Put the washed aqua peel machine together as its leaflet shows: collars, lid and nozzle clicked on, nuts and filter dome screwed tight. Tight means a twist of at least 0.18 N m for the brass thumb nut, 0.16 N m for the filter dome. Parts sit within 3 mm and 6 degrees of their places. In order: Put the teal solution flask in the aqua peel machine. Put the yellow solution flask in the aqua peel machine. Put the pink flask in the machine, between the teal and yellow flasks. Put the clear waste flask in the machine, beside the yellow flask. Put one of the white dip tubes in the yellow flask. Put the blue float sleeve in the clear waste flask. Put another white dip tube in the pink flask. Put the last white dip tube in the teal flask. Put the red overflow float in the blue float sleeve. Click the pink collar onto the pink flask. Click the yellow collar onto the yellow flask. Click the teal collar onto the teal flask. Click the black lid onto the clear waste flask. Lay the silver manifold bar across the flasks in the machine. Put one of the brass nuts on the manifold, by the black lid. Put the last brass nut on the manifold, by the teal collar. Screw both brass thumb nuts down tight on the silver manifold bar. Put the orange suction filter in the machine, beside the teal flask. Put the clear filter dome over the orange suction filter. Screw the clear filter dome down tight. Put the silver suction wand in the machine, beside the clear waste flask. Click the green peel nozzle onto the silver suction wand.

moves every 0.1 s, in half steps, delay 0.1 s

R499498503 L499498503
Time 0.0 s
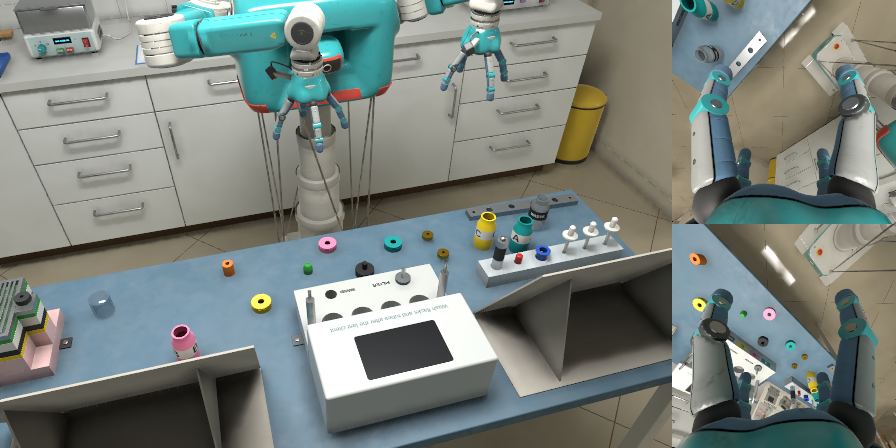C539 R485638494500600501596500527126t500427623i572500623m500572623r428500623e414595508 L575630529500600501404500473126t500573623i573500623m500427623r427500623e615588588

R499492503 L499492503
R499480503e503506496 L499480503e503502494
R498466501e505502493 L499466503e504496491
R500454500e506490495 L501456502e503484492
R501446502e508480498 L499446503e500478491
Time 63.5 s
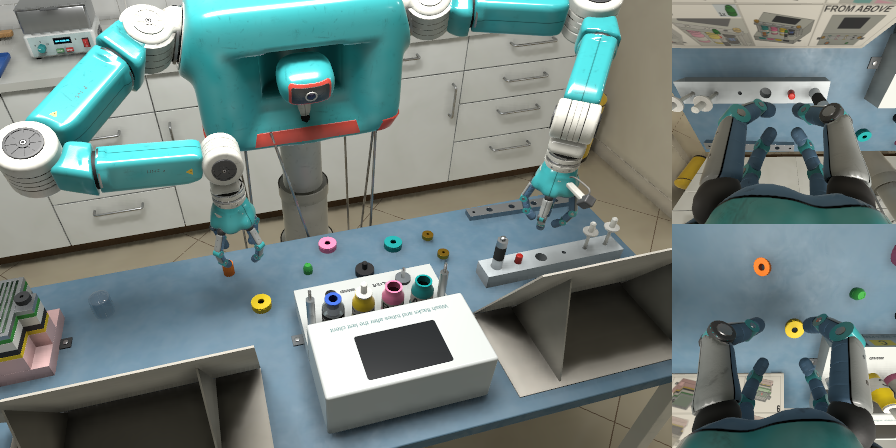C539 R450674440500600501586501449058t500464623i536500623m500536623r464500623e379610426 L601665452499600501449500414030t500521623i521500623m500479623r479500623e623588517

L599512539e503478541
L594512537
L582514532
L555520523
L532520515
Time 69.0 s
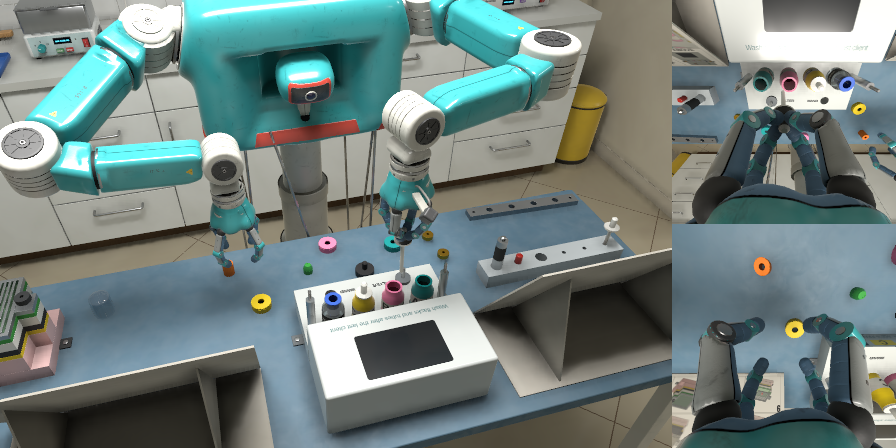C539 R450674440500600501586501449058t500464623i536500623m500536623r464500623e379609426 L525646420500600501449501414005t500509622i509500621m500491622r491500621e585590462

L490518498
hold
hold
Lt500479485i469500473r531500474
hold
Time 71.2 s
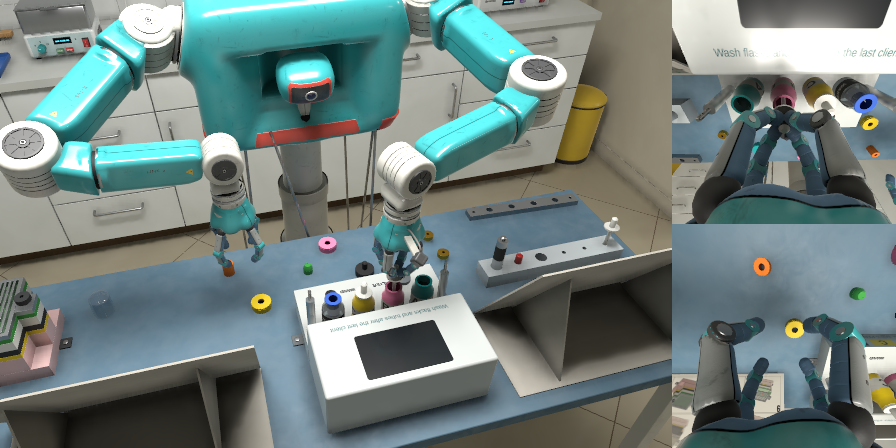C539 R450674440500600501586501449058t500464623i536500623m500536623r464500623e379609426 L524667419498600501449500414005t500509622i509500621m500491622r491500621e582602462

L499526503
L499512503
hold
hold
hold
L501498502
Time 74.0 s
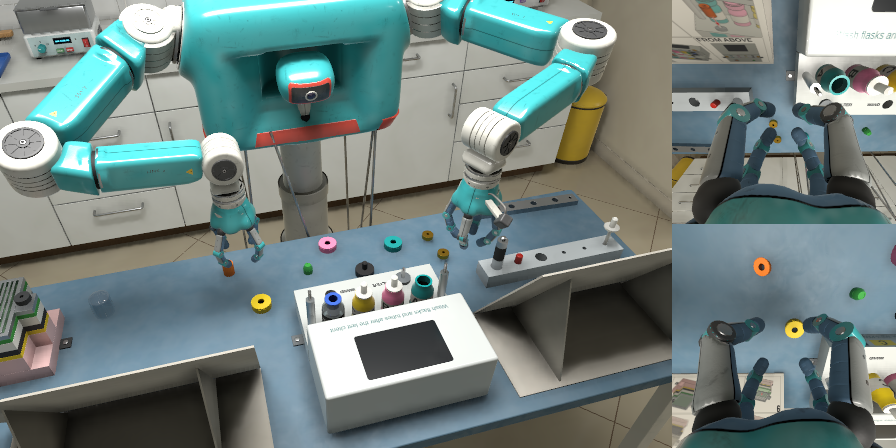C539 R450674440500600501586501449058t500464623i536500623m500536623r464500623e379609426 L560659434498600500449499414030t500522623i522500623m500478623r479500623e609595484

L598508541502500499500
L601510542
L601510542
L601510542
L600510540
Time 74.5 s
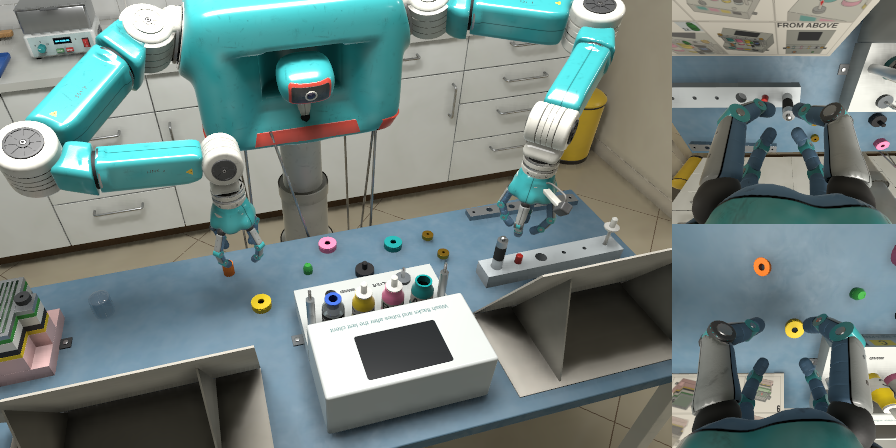C539 R450674440500600501586501449058t500464623i536500623m500536623r464500623e379609426 L588662445499600501449500414030t500522623i522500623m500478623r479500623e620590505

L598508541499500498500e513478561
L600508540e509476552
L600510540
L598510541
L598510541
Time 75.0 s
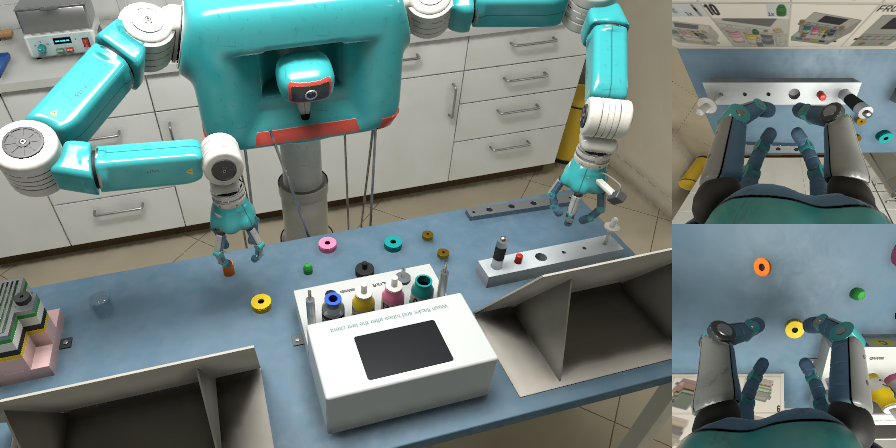C539 R450674440500600501586501449058t500464623i536500623m500536623r464500623e379609427 L616666456499600500449500414030t500522623i522500623m500478623r479500623e624585521

L598510541
L593510540501500497500
L584512535
L558518524
L532520513
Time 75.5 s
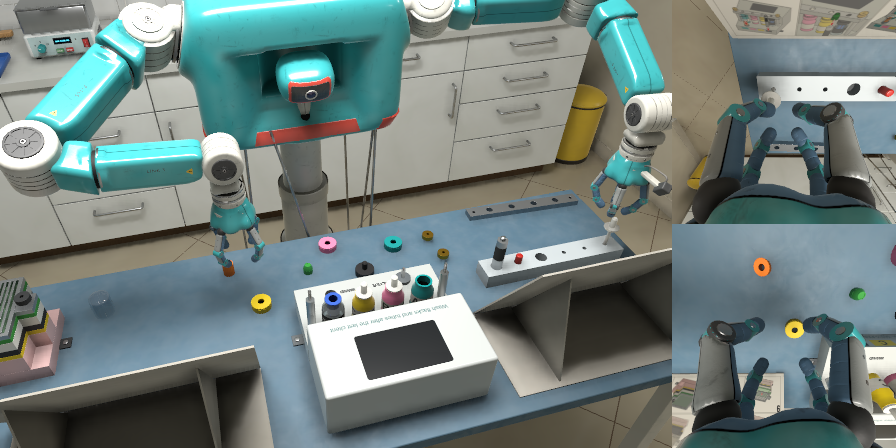C539 R450674440500600501586501449058t500464623i536500623m500536623r464500623e379609427 L639669466500600501449501414030t500522623i522500623m500478623r479500623e624584528

L513512507
L504502503
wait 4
L498496501
hold
hold
hold
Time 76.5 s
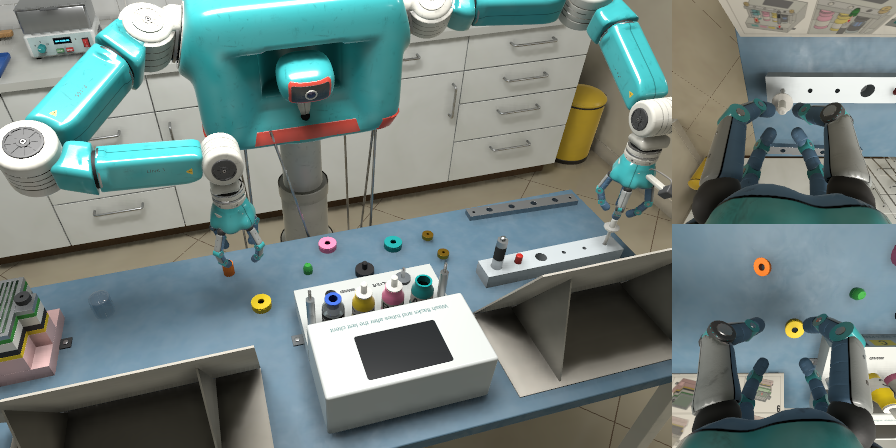C539 R450674440500600501586501449058t500464623i536500623m500536623r464500623e379609427 L643672467500600501449501414030t500522623i522500623m500478623r479500623e624585528

L500516500
L501532502
L501536502
L501528502
L498514501
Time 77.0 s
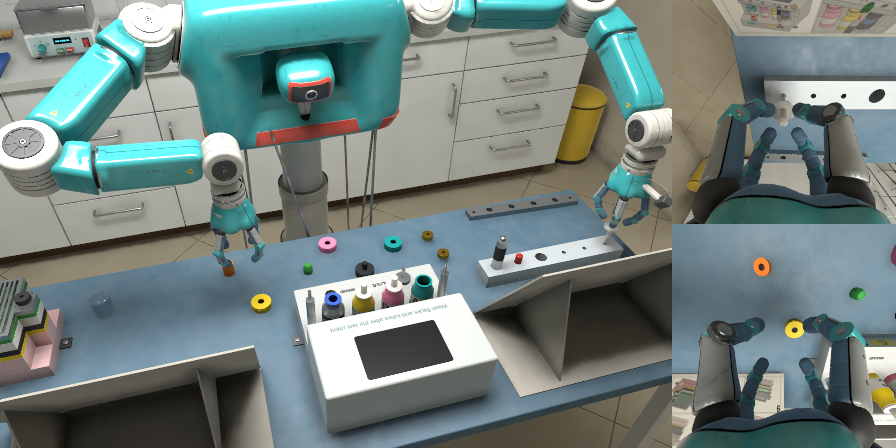C539 R450674440500600501586501449058t500464623i536500623m500536623r464500623e379609427 L643678467500600501449501414030t500522623i522500623m500478623r479500623e624589527

hold
hold
Lt500496500i496500500m500504500r504500500
Lt500489500i488500500m500512500r512500500
Lt500492500i492500500m500508500r508500500
Lt500491496i486500494m500514494r514500494
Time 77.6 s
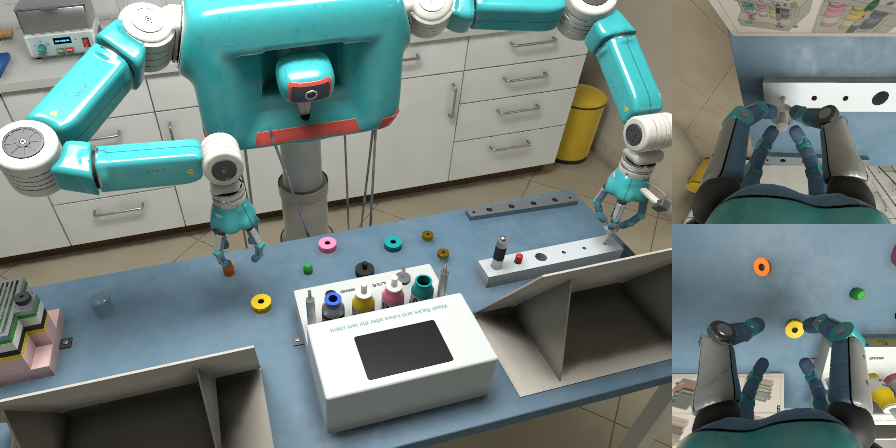C539 R450674440500600501586501449058t500464623i536500623m500536623r464500623e379609427 L643680467500600501449501414018t500515623i516500624m500484624r484500624e624590526

Lt500498500i496500499m500504499r504500499
Lt500493496i488500494m500511494r511500494
Lt500482489i474500482m500526482r526500482
Lt500473478i463500464m500536465r537500464
L501494502t500473478i463500463m500536464r537500463
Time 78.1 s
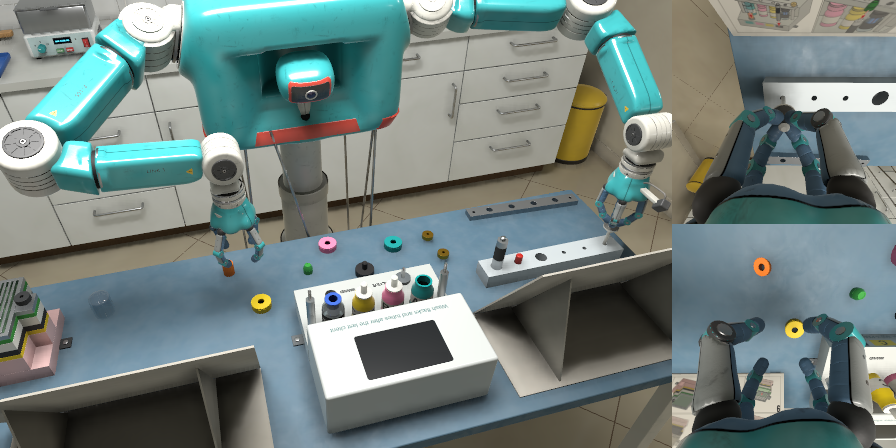C539 R450674440500600501586501449058t500464623i536500623m500536623r464500623e379609427 L643680467500600501449501414006t500510621i510500622m500491621r491500621e624590526

L501480502r536500464
L498460501i464500464m500535465
L498446501
L498438501
L490434498
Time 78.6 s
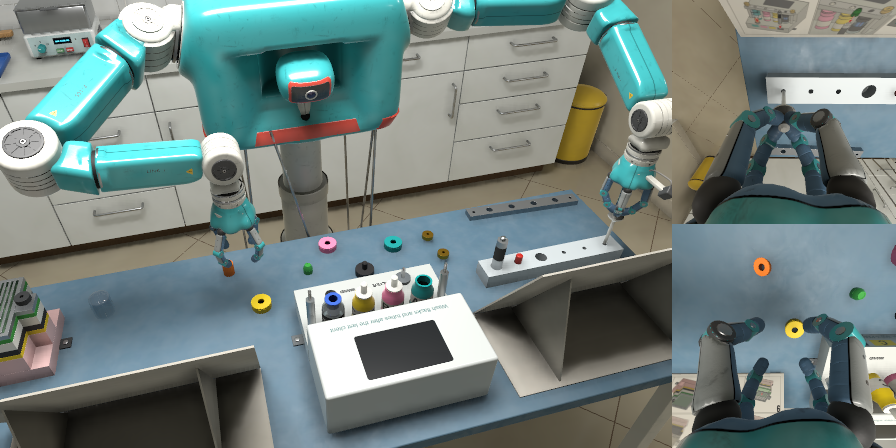C539 R450674440500600501586501449058t500464623i536500623m500536623r464500623e379609427 L643673467500600501449501414005t500509621i509500621m500491621r491500621e624586528

L480432492
L459442483
L438456476
L420466467
L407472460e499494476
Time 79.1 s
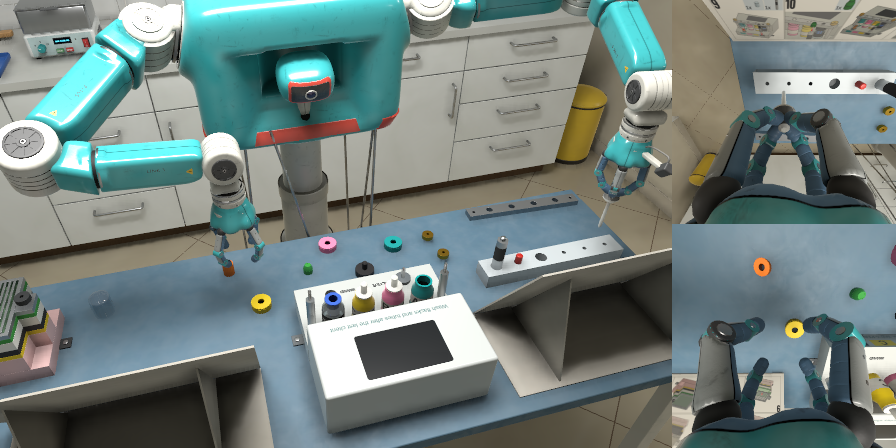C539 R450674440500600501586501449058t500464623i536500623m500536623r464500623e379609427 L633656463500600501449501414005t500509621i509500621m500491621r491500621e624579530

L400474460
L400474460501500502500
L401476461
L401474461
L400474460
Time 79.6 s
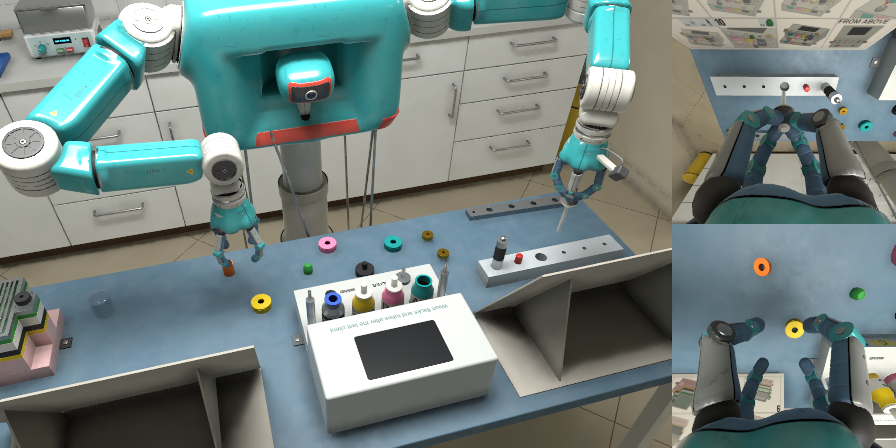C539 R450674440500600501586501449058t500464623i536500623m500536623r464500623e379609427 L605650451500600501449501414005t500509621i509500621m500491621r491500621e623580521

L400474460
L400474460
L401474461e477508426
L401474461e468502422
Re501498497 L401474461
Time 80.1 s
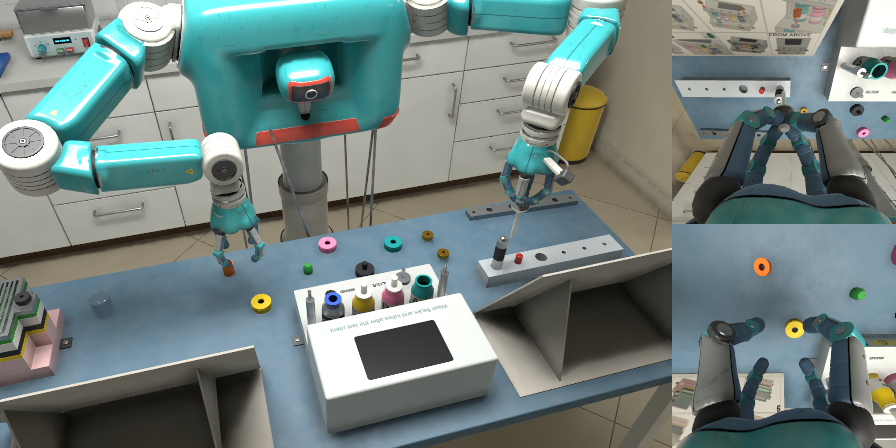C539 R450674440500600501586501448058t500464623i536500623m500536623r464500623e379609427 L578643440500600501449501414005t500509621i509500621m500491621r491500621e619584502

L401474461
L402472459
L401480461
L404482462
L415494467
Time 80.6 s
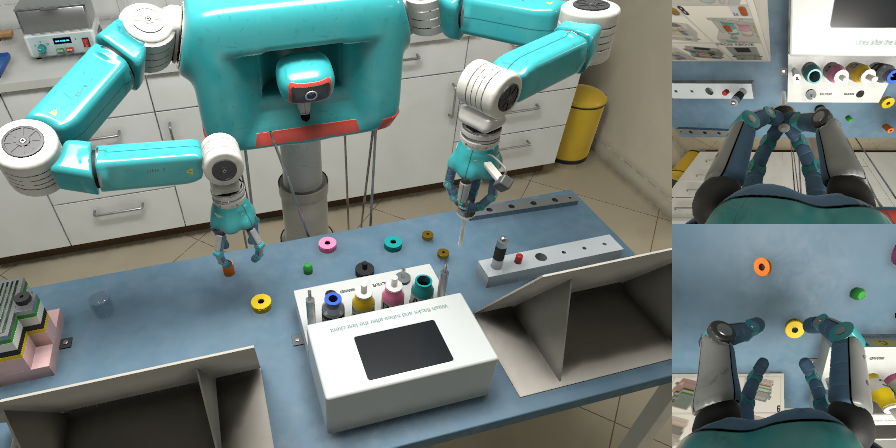C539 R450674440500600501586501449058t500464623i536500623m500536623r464500623e379609426 L551637428500600501449501414005t500509621i509500621m500491621r491500621e605583479

L433508476
L456532485
L472550490
L487552496
L496542500
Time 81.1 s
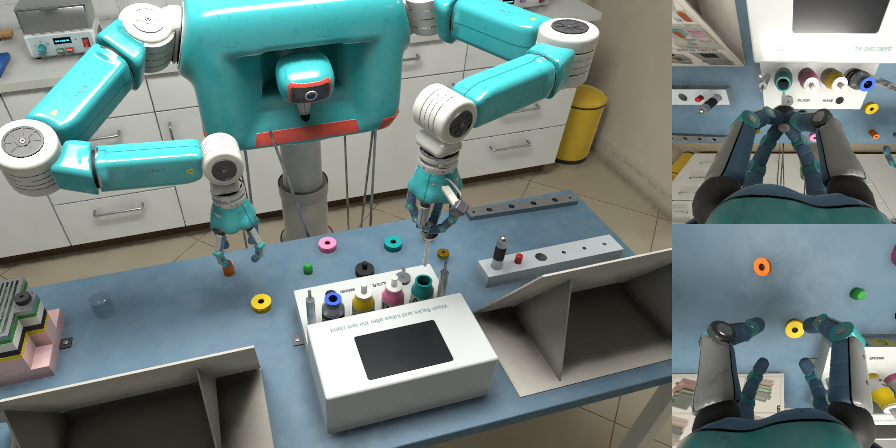C539 R450674440500600501586501449058t500464623i536500623m500536623r464500623e379609426 L537645423500600501449501414005t500509621i509500621m500491621r491500621e593588467

L501522502
hold
hold
hold
hold
L503506505496500500500
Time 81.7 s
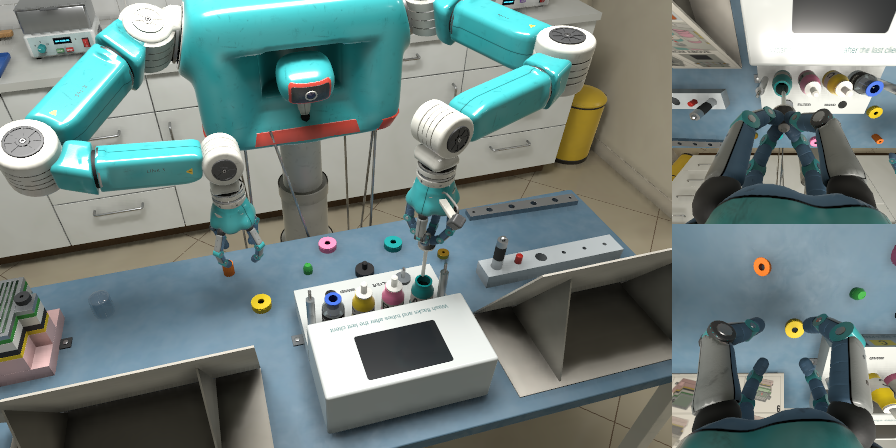C539 R450674440500600501586501449058t500464623i536500623m500536623r464500623e379609426 L537650423500600501449501414005t500509621i509500621m500491621r491500621e593591467

L505514506494500501500
L505516504496500502500
L502516504
L499522503m500535466
L498528501
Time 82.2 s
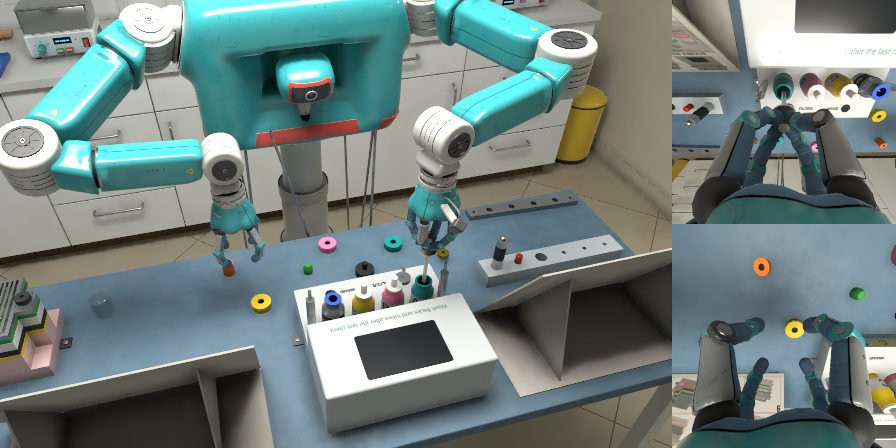C539 R450674440500600501586501449058t500464623i536500623m500536623r464500623e379609426 L538655423499600498449498414005t500509621i509500621m500491621r491500621e595593469

L500538500
L501548502
L499552503
L499548503
L501538502
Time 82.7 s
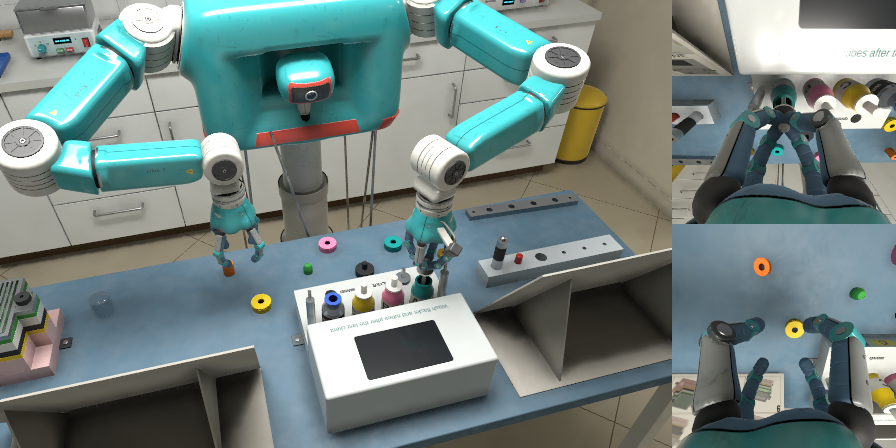C539 R450674440500600501586501449058t500464623i536500623m500536623r464500623e379609426 L538666423499600498449498414005t500509621i509500621m500491621r491500621e594600469

L501528502
L498512501
hold
hold
hold
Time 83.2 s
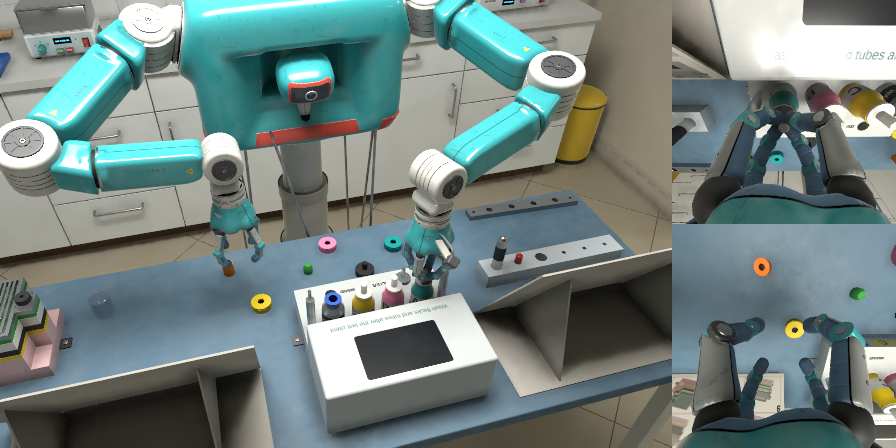C539 R450674440500600501586501449058t500464623i536500623m500536623r464500623e379609426 L538673423499600498449498414005t500509621i509500621m500491621r491500621e593603469

Lt500486491i478500485m500521486r522500485
Lt500499500i499500500m500501500r501500500
Lt500501500i501500500m500499500r499500500
Lt500502500i502500500m500498500r498500500
Lt500503499i503500499m500497499r497500499
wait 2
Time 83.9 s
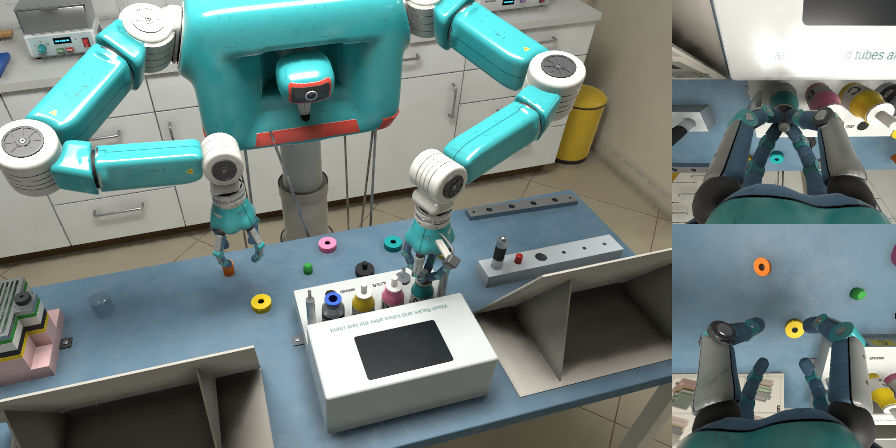C539 R450674440500600501586501449058t500464623i536500623m500536623r464500623e379609426 L538673423499600498449498414012t500513621i513500622m500488621r488500621e593603469

Lt500502501i503500501m500497501r497500501
L501490502t500503501i504500501m500496501r496500501
L501474502t500504502m500496502r496500502
L501454502t500507501i508500501m500492501r492500501
L502438504t500506501m500493501
L512438510
